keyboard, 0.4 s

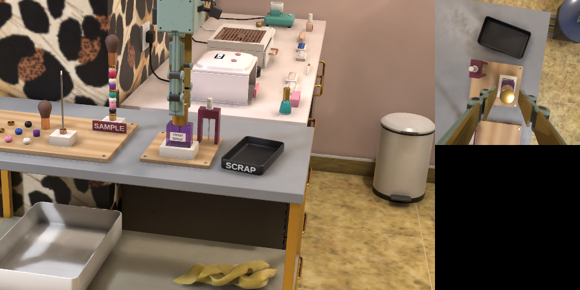R -62 486 1550, 1 100 -1, -17 -1 -98, 56. Camera 1424, 2 35 93, 100 -4 0

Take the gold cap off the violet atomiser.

> f11
